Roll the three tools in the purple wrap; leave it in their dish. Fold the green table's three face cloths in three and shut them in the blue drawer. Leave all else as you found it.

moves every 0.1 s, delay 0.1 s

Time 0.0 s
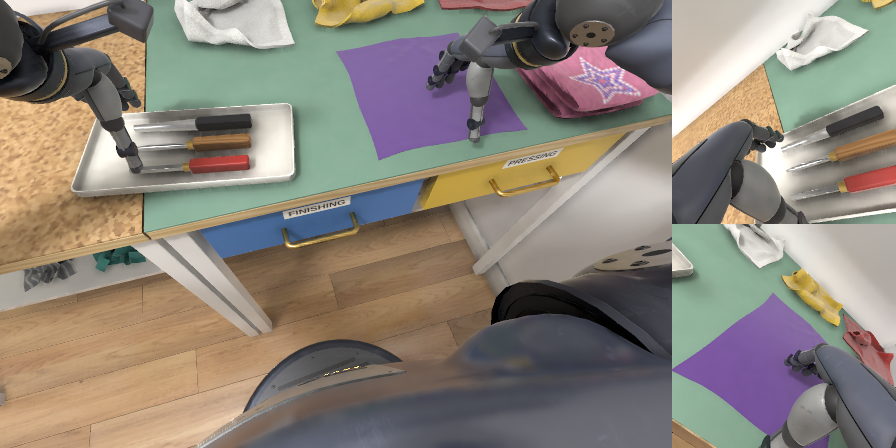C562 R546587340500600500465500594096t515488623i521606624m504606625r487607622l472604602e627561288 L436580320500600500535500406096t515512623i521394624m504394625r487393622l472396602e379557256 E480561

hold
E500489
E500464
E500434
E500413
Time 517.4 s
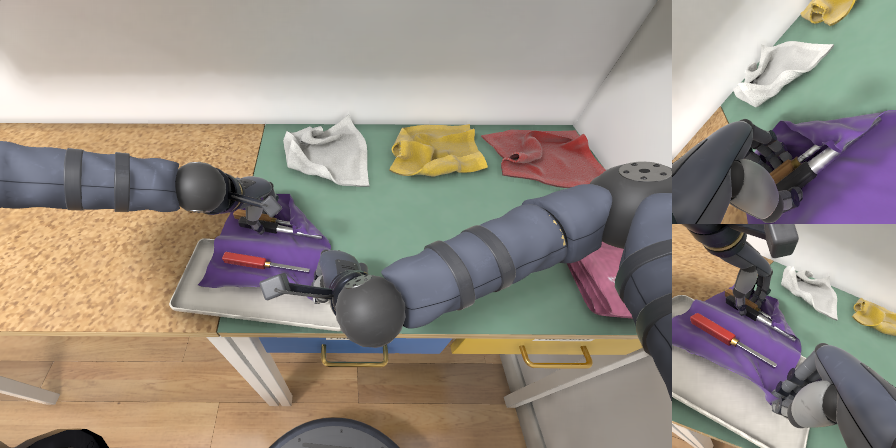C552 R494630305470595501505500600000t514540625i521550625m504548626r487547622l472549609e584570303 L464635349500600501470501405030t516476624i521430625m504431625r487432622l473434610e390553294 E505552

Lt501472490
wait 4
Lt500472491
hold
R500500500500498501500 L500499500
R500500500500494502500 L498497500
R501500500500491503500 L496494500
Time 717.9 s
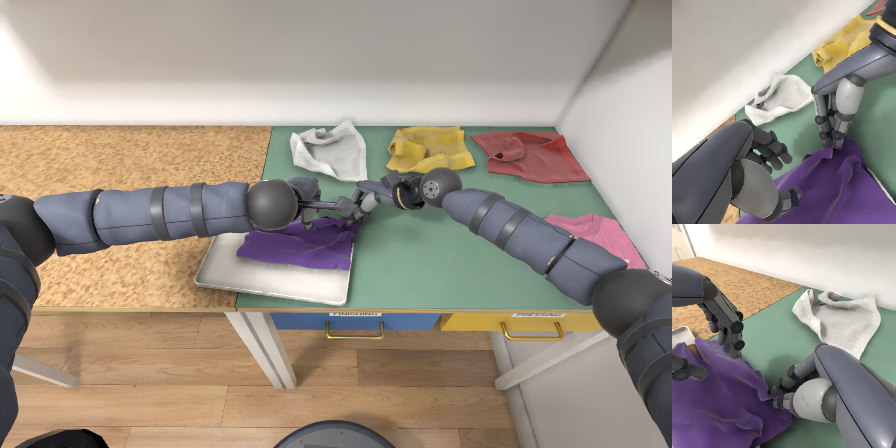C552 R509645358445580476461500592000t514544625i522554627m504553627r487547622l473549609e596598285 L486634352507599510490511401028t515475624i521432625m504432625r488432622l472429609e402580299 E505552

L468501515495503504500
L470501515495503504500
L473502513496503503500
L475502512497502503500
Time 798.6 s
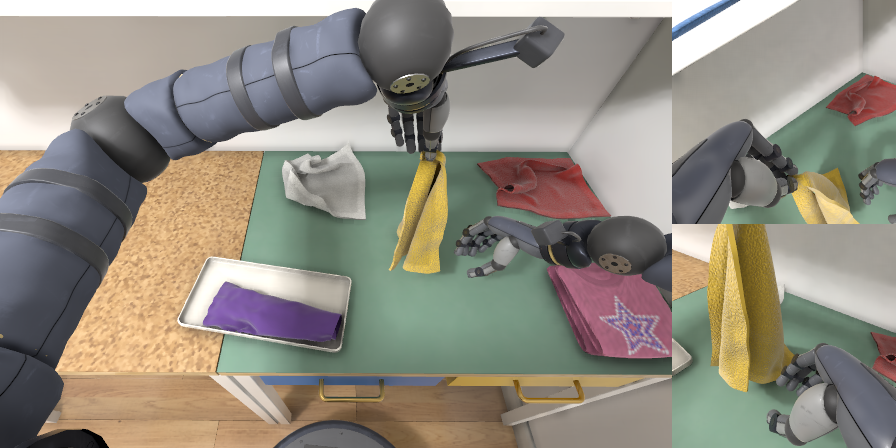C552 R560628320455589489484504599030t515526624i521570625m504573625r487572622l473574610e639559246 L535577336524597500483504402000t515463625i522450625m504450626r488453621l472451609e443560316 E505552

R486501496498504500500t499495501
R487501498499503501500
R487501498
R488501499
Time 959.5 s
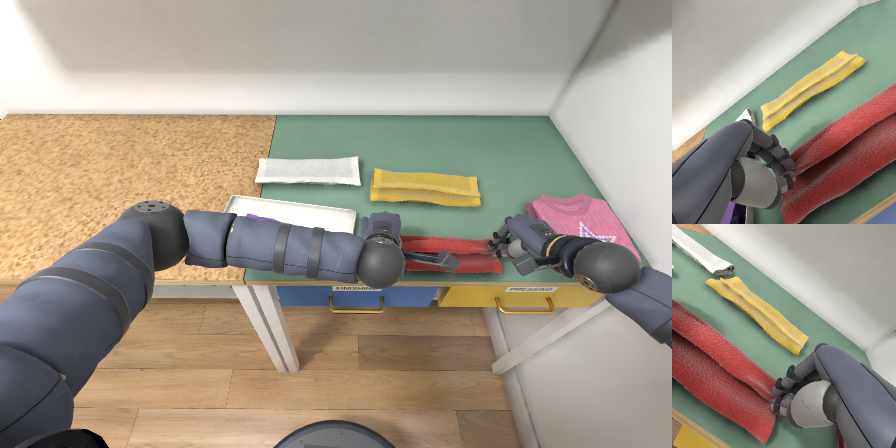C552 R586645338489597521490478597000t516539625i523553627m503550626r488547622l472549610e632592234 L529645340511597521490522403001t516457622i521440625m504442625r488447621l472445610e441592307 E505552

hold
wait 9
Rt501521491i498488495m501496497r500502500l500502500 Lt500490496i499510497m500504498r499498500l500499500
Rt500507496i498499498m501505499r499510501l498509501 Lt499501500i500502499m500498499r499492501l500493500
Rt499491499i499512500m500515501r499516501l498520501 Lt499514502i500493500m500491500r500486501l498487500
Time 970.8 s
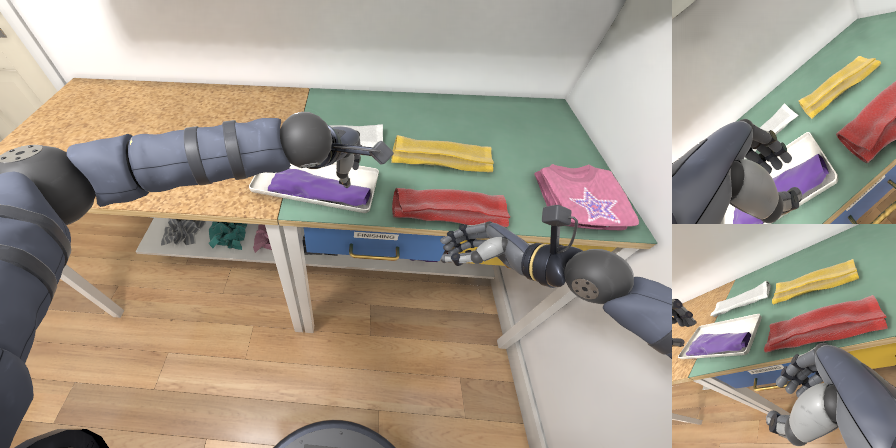C552 R551629329410542512527533590030t515525624i521569625m504569625r488570621l473572609e631594234 L508616364513598514473517405031t515476624i521431625m504431626r488430621l472428610e417571309 E505552

R475489508481518542500e487521502
R479490509479517544500e486521501
R482491510478517545500e485522500
R486494510476517546500e484522500
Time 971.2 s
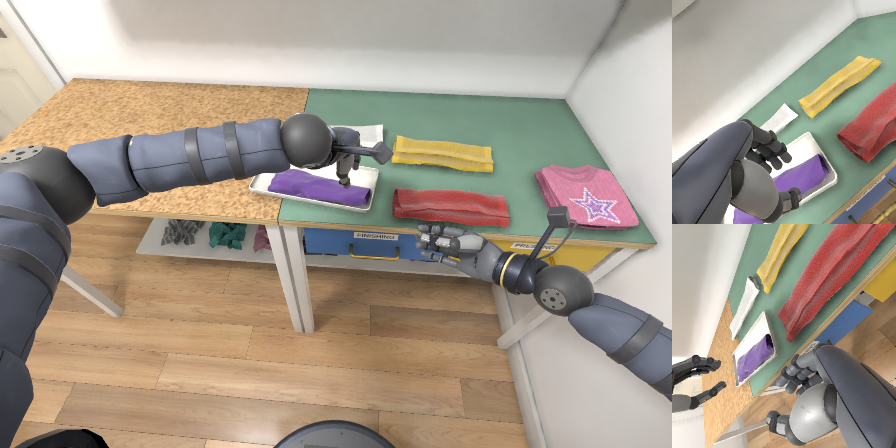C552 R541623334407487533514572568030t515525624i521569625m504569625r488570621l473572609e625604234 L508616364513598514473517405031t515476624i521431625m504431626r488430621l472428610e417571309 E505552

R489496510475516548500e483522499
R492499510475515549500e482521498
R495503509474514550500
R497508508474513550500
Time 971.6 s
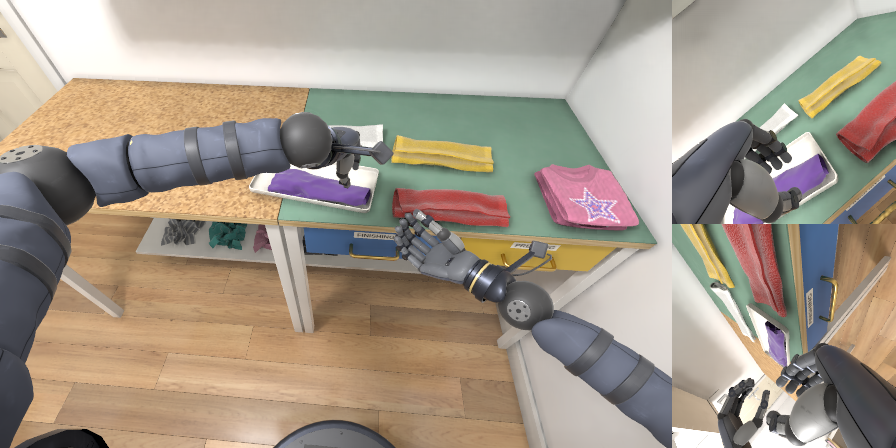C552 R538620339444449565466586538030t515525624i521569625m504569625r488570621l473572609e617613234 L508616364513598514473517405031t515476624i521431625m504431626r488430621l472428610e417571309 E505552

R497512506474512550500
R497515505475512550500
R496518503476511550500
R495521501477511550500e477517495
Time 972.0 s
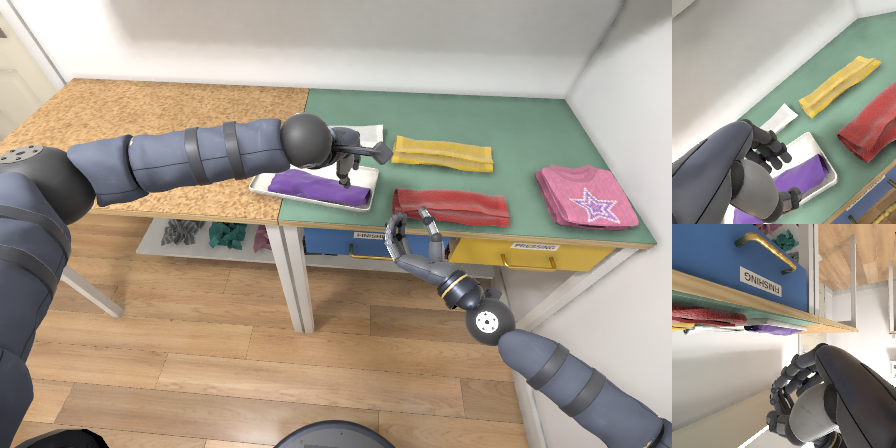C552 R538626343497458591416550521030t515525624i521569625m504569625r488570621l473572609e607621232 L508616364513598514473517405031t515476624i521431625m504431626r488430621l472428610e417571309 E505552

R494522499478511549500e479515496
R492523497479510547500e478514495
R490524495481510546500e478513495
R489524494482511544500e478512495
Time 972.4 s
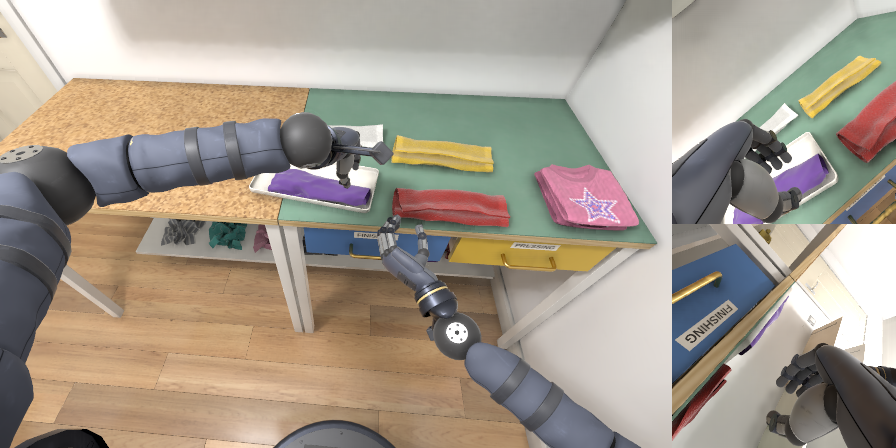C552 R537637343529501596405490529030t515525624i521569625m504569625r488570621l473572609e598627230 L508616364513598514473517405031t515476624i521431625m504431626r488430621l472428610e417571309 E505552

R488523493484511542500e479511495
R488521492486511540500e480509495
R488520491487511537500e481508495
R487518491488510534500e482507495
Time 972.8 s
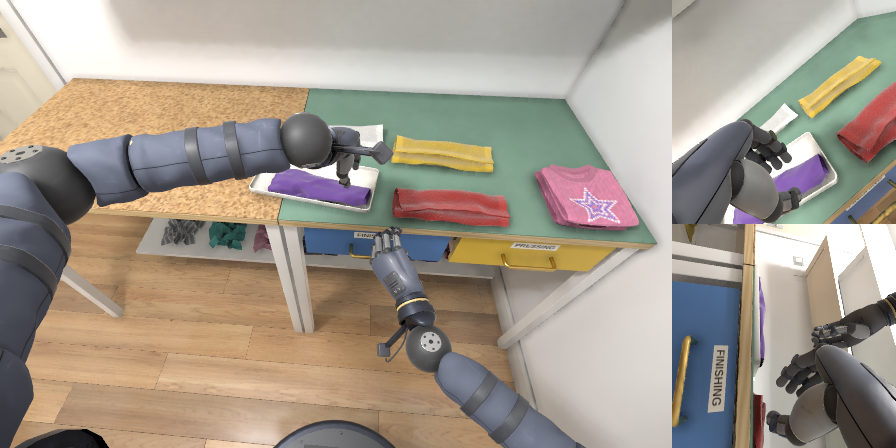C552 R532649339530543585433446551030t515525624i521569625m504569625r488570621l473572609e589632228 L508616364513598514473517405031t515476624i521431625m504431626r488430621l472428610e418571309 E505552

R487516491490510531500e483506495
R488515492491510528500e484505496
R489513492492510525500e486505496
R490511493493509522500e488504497
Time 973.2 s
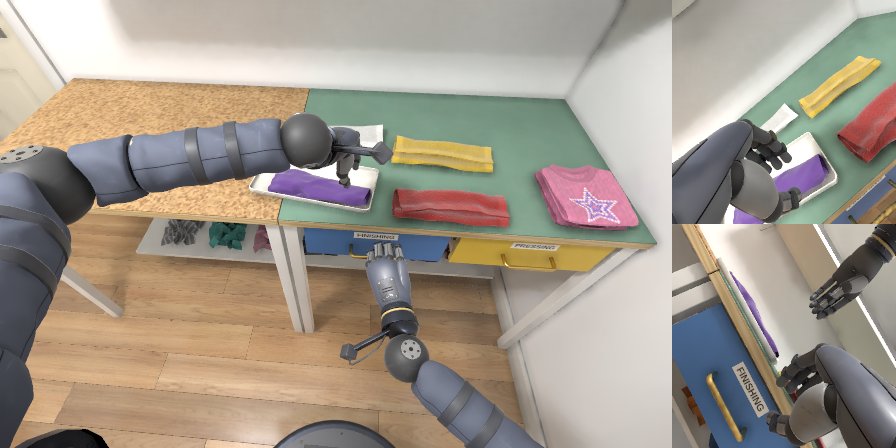C552 R527656335519564574466433566030t515525624i521569625m504569625r488570621l473572609e584634226 L508616364513598514473517405031t515476624i521431625m504431626r488430621l472428610e418571309 E505552

R492509494494508519500e489503497
R493507494496506515500e491502497
R494505495497505511500e493502498
R496504497497504508500e495501499
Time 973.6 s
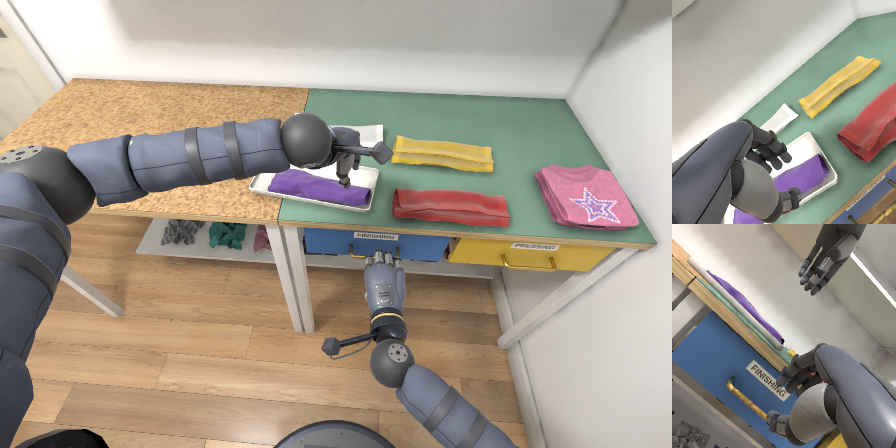C552 R522661332506575566496434575030t515525624i521569625m504569625r488570621l473572609e578635225 L508616364513598514473517405031t515476624i521431625m504431626r488430621l472428610e418571309 E505552

R497503498498502505500e497501499
R499501499499501502500
hold
hold
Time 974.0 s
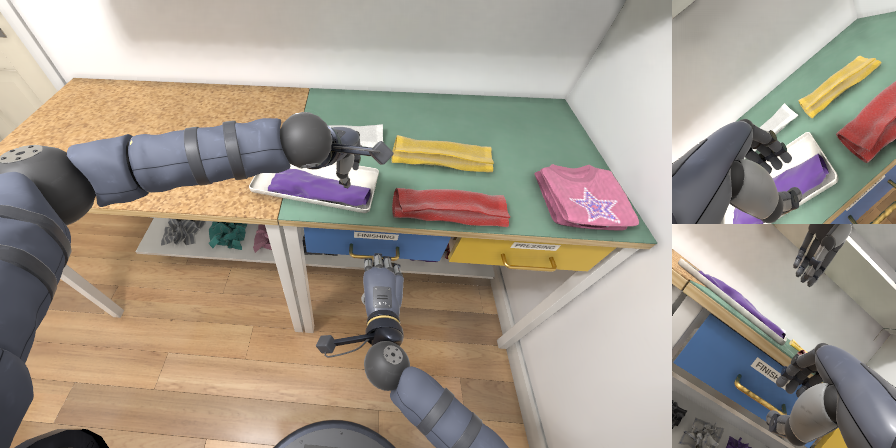C552 R521662331503577564503436577030t515525624i521569625m504569625r488570621l473572609e577635225 L508616364513598514473517405031t515476624i521431625m504431626r488430621l472428610e417571309 E505552

R500501502
R501507513t500503500i500499500r500498500l500498500
R502513524t501509498i500496499m500498500
R502515528t500503499i500499500m500499500
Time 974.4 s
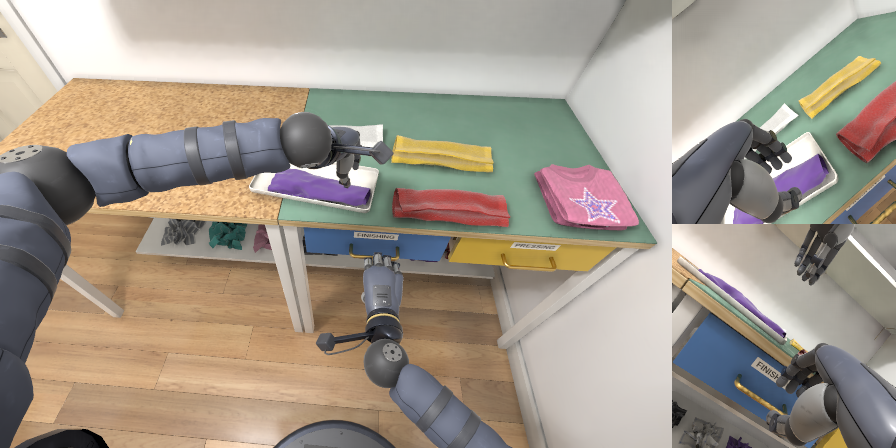C552 R521663333503577564503436577029t515525624i521569625m504569625r488569621l473571609e576635226 L508616364513598514473517405031t515476624i521431625m504431626r488430621l472428610e417571310 E505552

R501514526500500501500t501508498i500495499m500497499
R501513523t500499500i500501500m500500501
R501512520t500505499i500498500m500499500
R502512516t499494502i500502501m500500501e497498516
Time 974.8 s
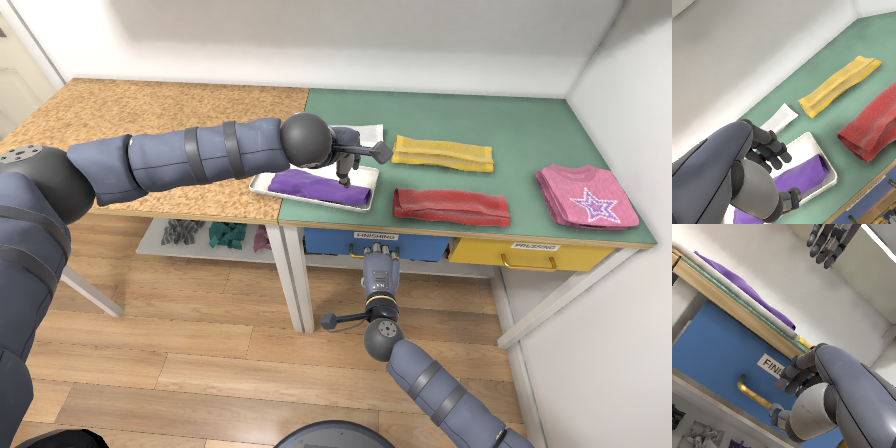C552 R522670346502577564503436577020t516532623i521566625m504567625r488568621l473570609e572635236 L508616364513598514473517405031t515476624i521431625m504431626r488430621l472428610e417571309 E505552

R501512514
R501511512
R500511511
R500511510
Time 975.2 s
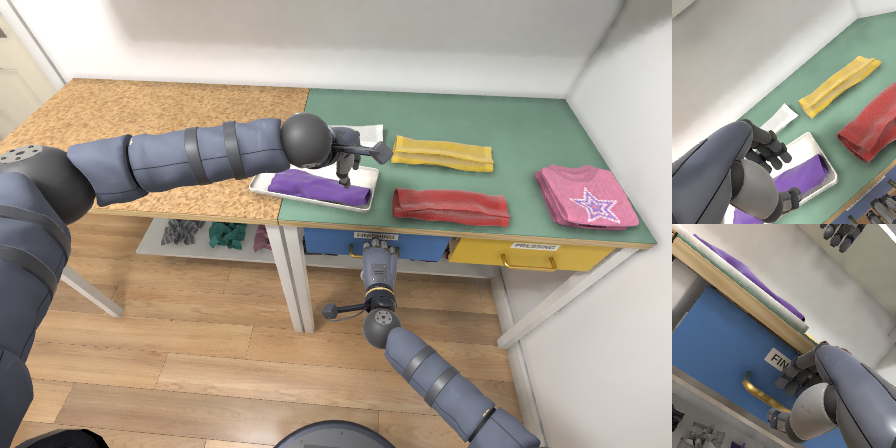C553 R522675351502577564503436577025t515527624i521567625m504567626r488568621l473570609e571635241 L508616364513598514473517405031t515476624i521431625m504431626r488430621l472428610e417571309 E505552

R500510508
R500509506
R500508503
R500504502
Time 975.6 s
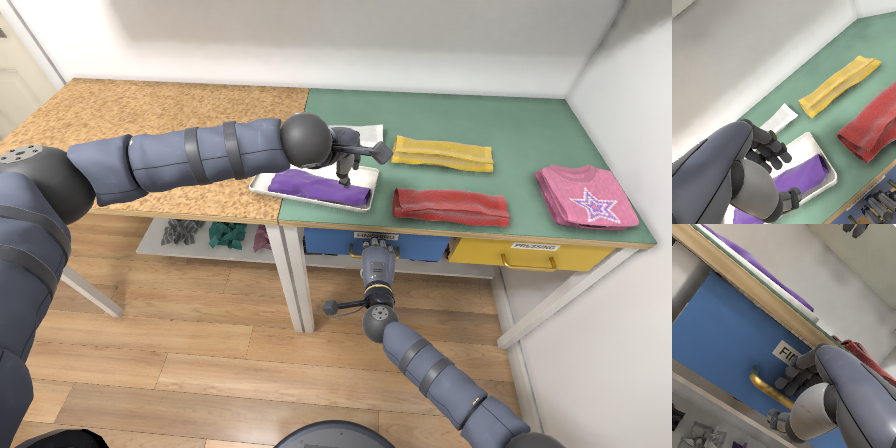C552 R522680355502577564503436577025t515527625i521567625m504567626r488568621l473570609e568634245 L508616364513598514473517405031t515476624i521431625m504431626r488430621l472428610e417571309 E505552

hold
hold
hold
Rt500506500i500495500m500494500r500496500l500495500
hold
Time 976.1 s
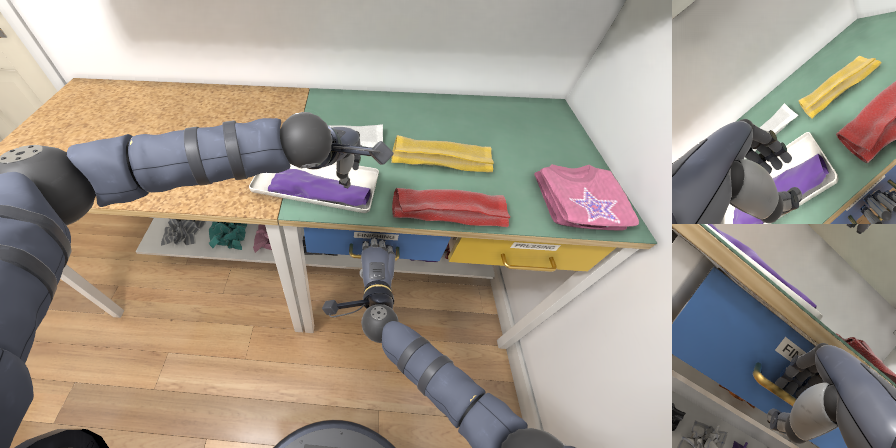C552 R522681355502577564503436577022t515528625i521566626m504565626r488567621l473568609e568634245 L508616364513598514473517405031t515476624i521431625m504431626r488430621l472428610e417571309 E505552

Rt500506500i500495500m500494500r500496500l500495500
Rt500505500i500495500m500494500r500496500l500495500
Rt500505500i500495500m500494500r500496500l500495500
Rt500505500i500494500m500494500r500496500l500495500
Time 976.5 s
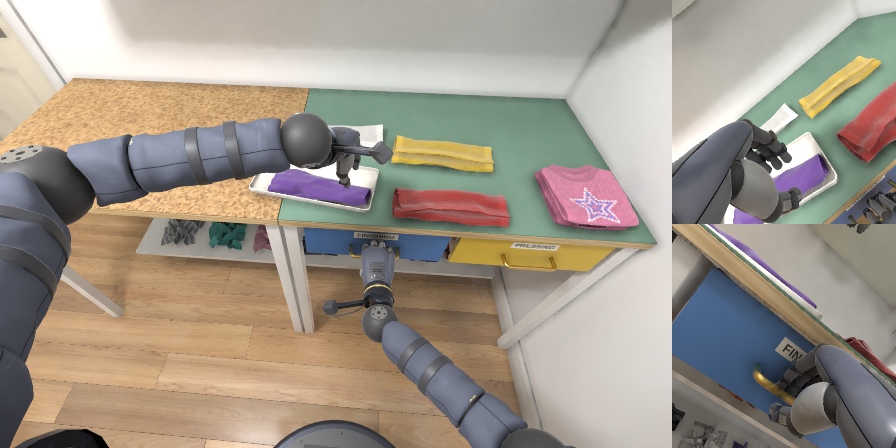C552 R522681355502577564503436577007t515535625i521559626m504557626r488561621l473561609e568634245 L508616364513598514473517405031t515476624i521431625m504431626r488430621l472428610e417571309 E505552

Rt500505500i500494500m500494500r500496500l500495500
Rt500505500i500494500r500496500l500495500
Rt500504499i500497499m500498499r500493500l500494500
Rt501515494i499491496m500495497r500489500l500498499
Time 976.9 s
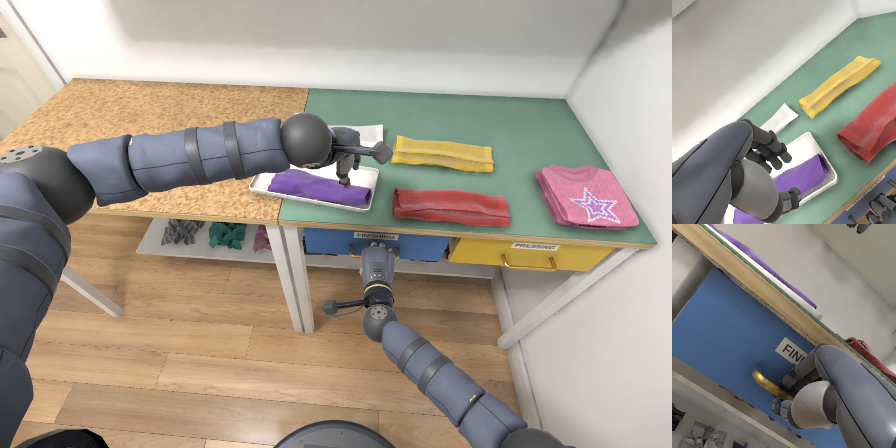C552 R522681356502577564503436577000t515540625i521553626m504551626r488556621l472557610e568634246 L508616364513598514473517405031t515476624i521431625m504431626r488430621l472428610e417571309 E505552

Rt503527487i499485493m501492496l501497499
Rt505534481i499481491m501491495r501493498l501496499
Rr501494497l501496499
R500499499l501495498
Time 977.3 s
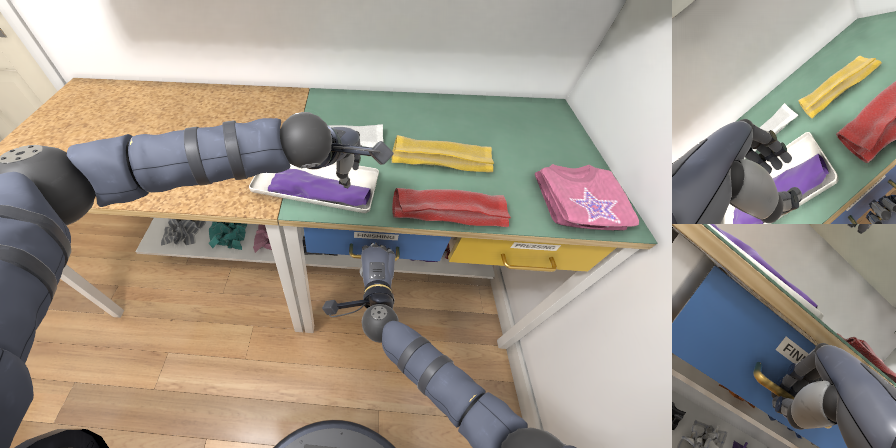C553 R522681355502577564503436577000t515544623i520552625m504548624r487549622l472557610e568634245 L508616364513598514473517405031t515476624i521431625m504431626r488430621l472428610e417571309 E505552

Rt505531483
hold
Rl501496499
hold
hold
Rt504531483
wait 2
R500499495
R500499492
R500499489t504530484i500481491
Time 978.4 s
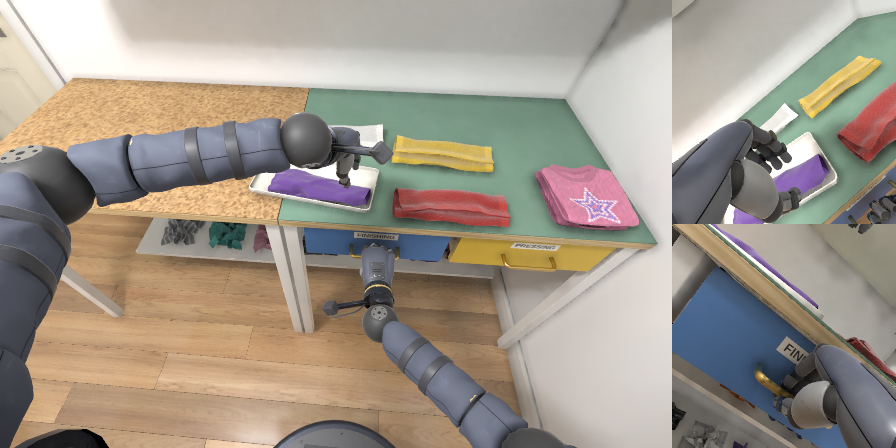C553 R522681355502577564502436577000t515544623i519552625m504547623r487549622l472557610e568634244 L508616364513598514473517405031t515476624i521431625m504431626r488430621l472428610e418571309 E505552

R500499488499501501500
R499499488
R499499488499501501500i498482491r502494497
R499499488
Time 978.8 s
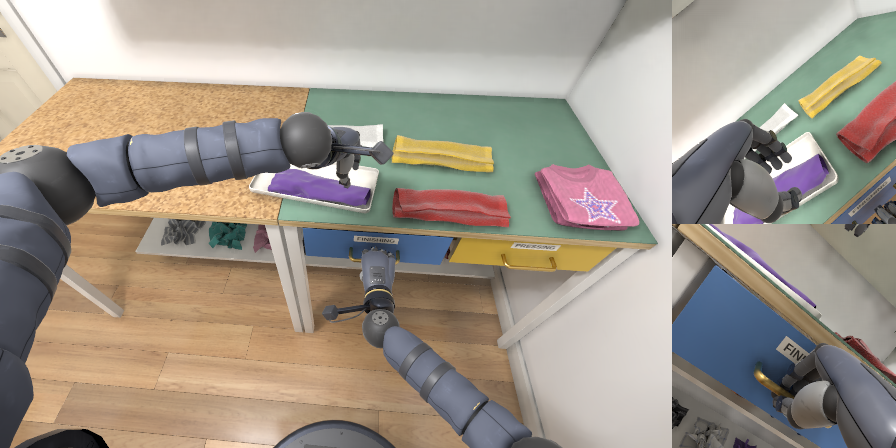C553 R522681351502578563503437578000t515544623i522552625m504547623r487549622l472557610e569635242 L508616364513598514473517405031t515476624i521431625m504431626r488430621l472428610e417571309 E505552

R499499488
R499499487499501500500t503529484
R499499488r501495497
R499499491
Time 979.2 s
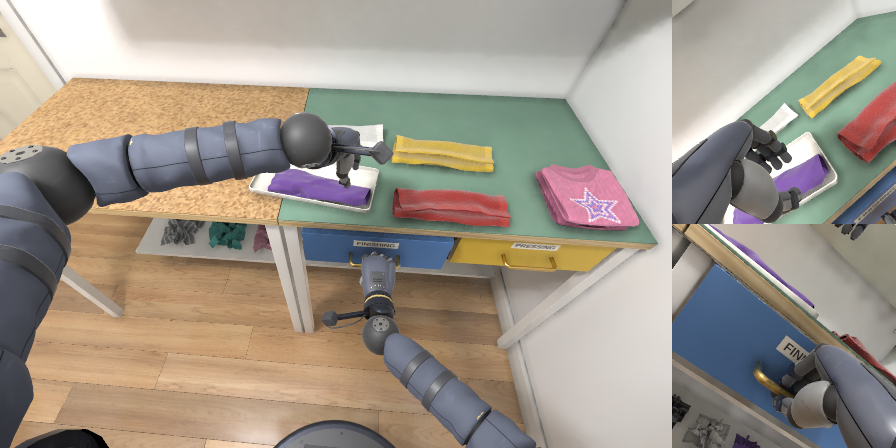C553 R522681348503578562502438578000t515544623i522552625m504547623r488549622l473557610e570635239 L508616364513598514473517405031t515476624i521431625m504431626r488430621l472428610e417571309 E505552

R499499494500500501500l500495498
Rt503529485
hold
R499499495
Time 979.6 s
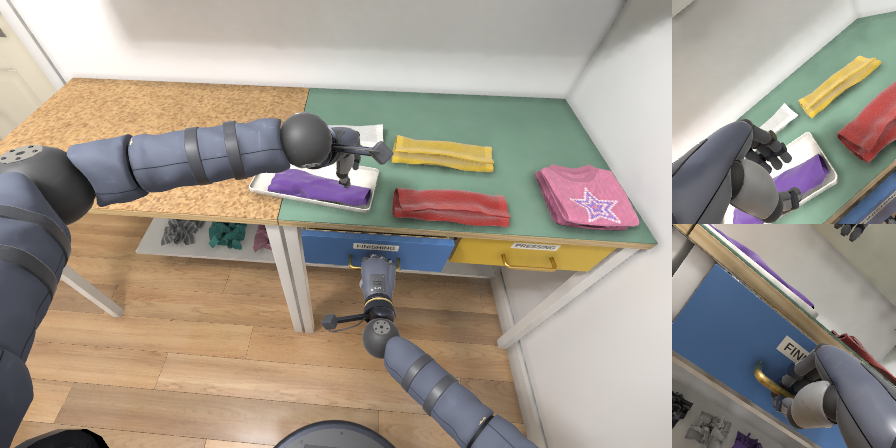C553 R522681347502579562502438579000t515544623i522552625m504547623r488549621l472557609e570635238 L508616364513598514473517405031t515476624i521431625m504431626r488430621l472428610e417571309 E505552

R499499488499501501500
R498499480498501501500
R498499476497501501500l501495499
R498499476497501500500i497482491
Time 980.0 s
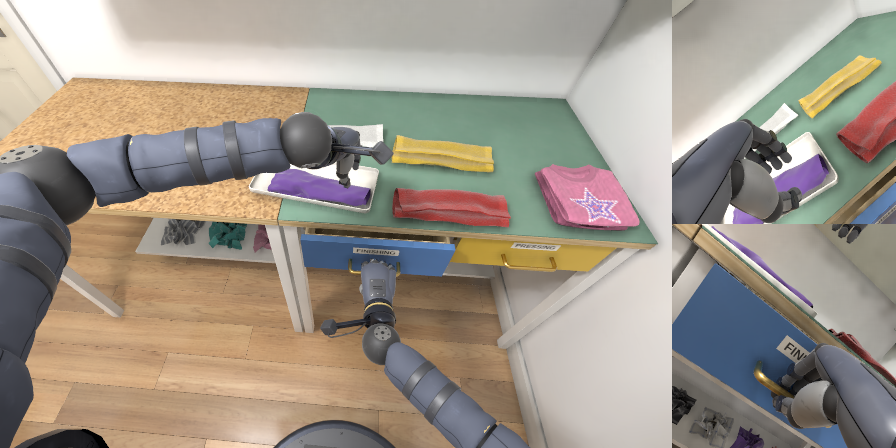C553 R521681342502580560503440580000t515544623i522552625m504547623r488550622l472557609e571636235 L508616364513598514473517405031t515476624i521431625m504431626r488430621l472428610e417571309 E505552

R497499477497501500500t503528485
R497500476497501501500e506500485
R497500476498500501500e506499485
R497500476497500501500e504499484
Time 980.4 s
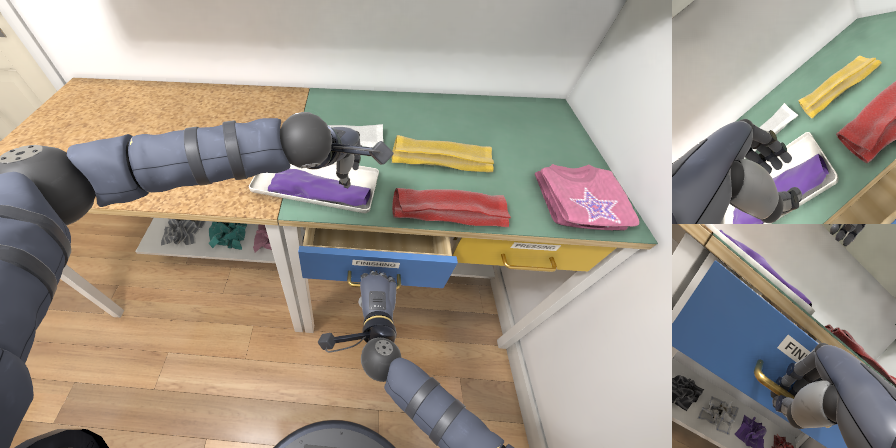C553 R520681333502583556503444583000t515544623i522551625m504547623r488550622l473557610e573636228 L508616364513598514473517405031t515476624i521431625m504431626r488430621l472428610e417571309 E505552

R497500476497501501500e503500483
R497500476497501501500
R497500476497500501500
R497500476496500501500l501495498
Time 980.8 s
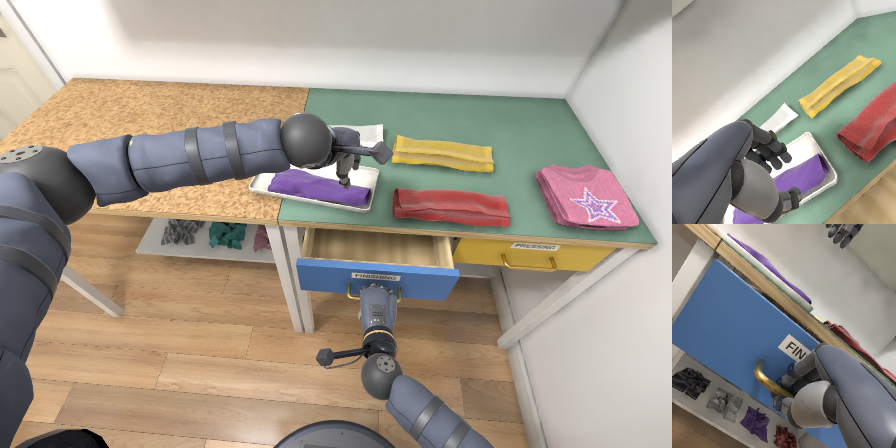C553 R520681325502585553503447585000t515544623i523551625m504547623r488550621l473557610e574636223 L508616364513598514473517405031t515476624i521431625m504431626r488430621l472428610e417571309 E505552

R497500476496501501500i497481491
R497500476497501501500
R497500476497501501500l501496499
R498500476496501501500i499480490
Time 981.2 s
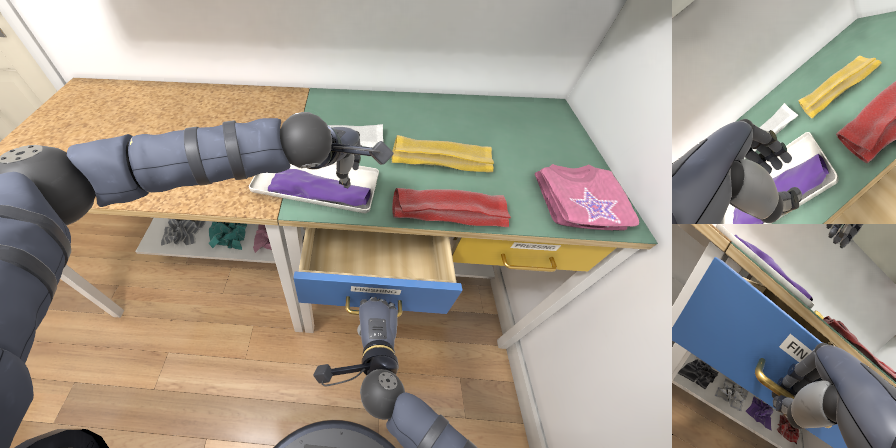C553 R519681317502587549503451587000t515544623i520552625m504547623r488550621l472557609e576635217 L508616364513598514473517405031t515476624i521431625m504431626r488430621l472428610e418571309 E505552

R498500476496500501500
R498500477497500500500t504527486
R499500484498501500500
Rt505531482i499481490r500496498l501496499
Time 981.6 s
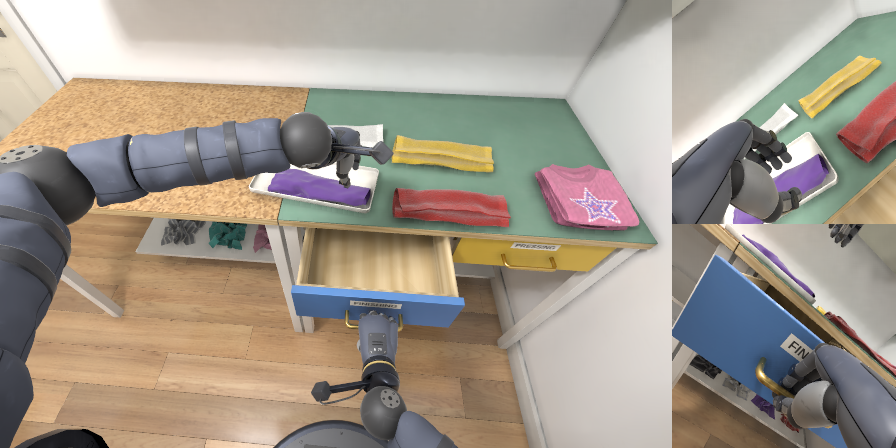C553 R519681308502590544503456590000t515544623i520552625m504547623r488550621l473557609e577634211 L508616364513598514473517405031t515476624i521431625m504431626r488430621l472428610e417571309 E505552

hold
hold
R499499491499500501500t504530483e504498497
R498499485498500501500i497481491
R498499483497499501500
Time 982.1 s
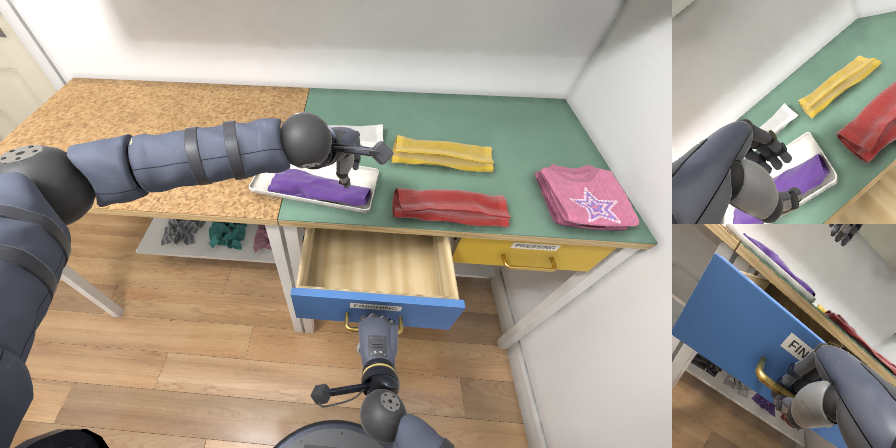C553 R519682306502590543503457590000t515545623i522552625m504547623r487550621l473558610e578634210 L508616364513598514473517405031t515476624i521431625m504431626r488430621l472428610e418571309 E505552

R498499482497499501500
R498499482497500500500
R498499482497500500500i497480490
R498499483497499501500
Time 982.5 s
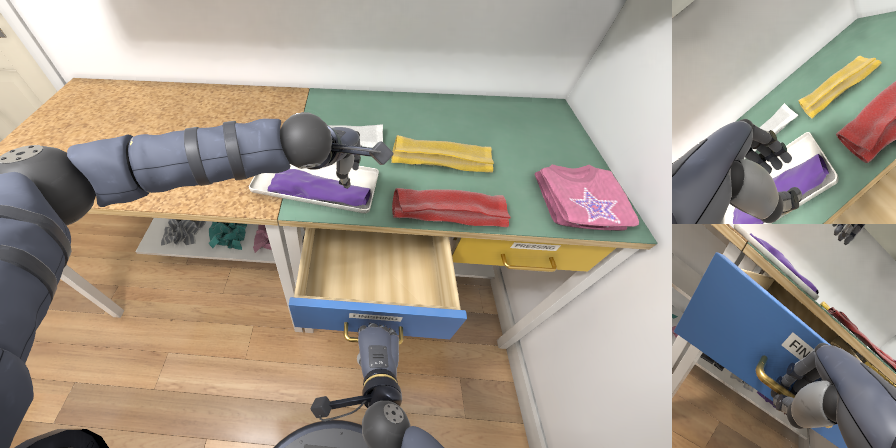C553 R518682300501592539501461592000t515546623i522552625m504547623r487550621l473558610e579633207 L508616364513598514473517405031t515476624i521431625m504431626r488430621l472428610e417571309 E505552

R498499484497499501500
R499499488
R499499493
Ri498479490
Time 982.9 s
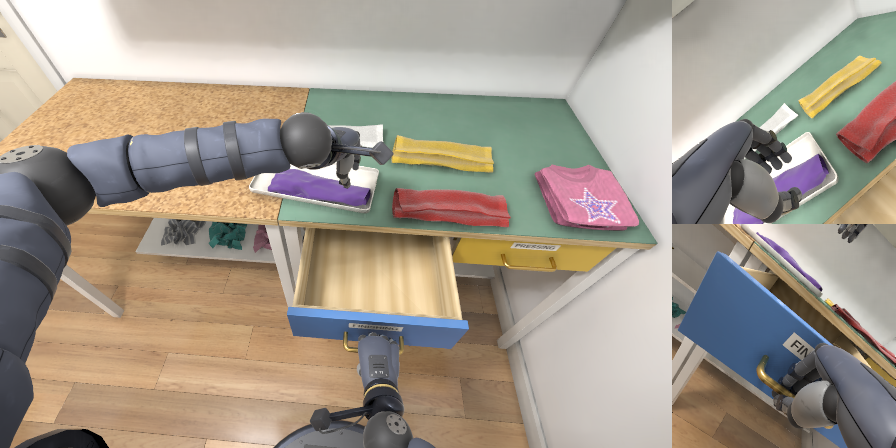C553 R518682296500593536500464593000t515546623i521553625m504547623r487549621l472557609e580632205 L508616364513598514473517405031t515476624i521431625m504431626r488430621l472428610e417571309 E505552

hold
R499499495
R499499490498500500500
R498499485497499500500
R498499483497499500500
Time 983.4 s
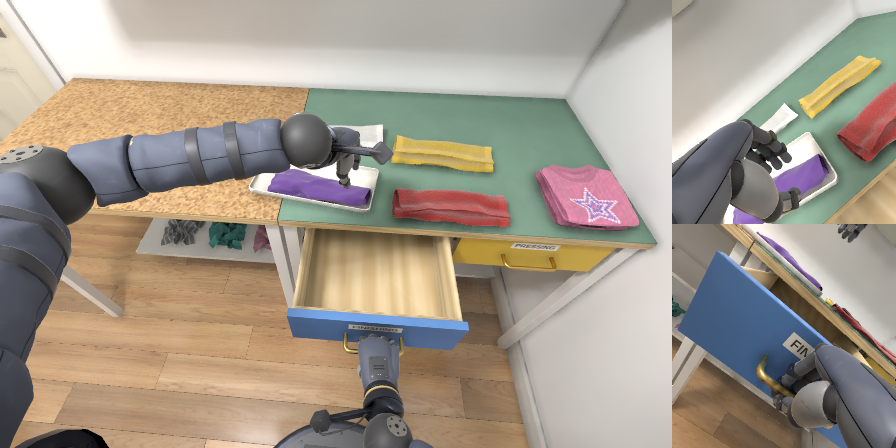C553 R518682294500594535500465594000t515546623i523553625m504547623r487549621l473557609e581632204 L508616364513598514473517405031t515476624i521431625m504431626r488430621l472428610e417571309 E505552

R498499483497499500500
R498499483496499500500i497479489e505497495
R498499482496499501500
R498499483496499501500
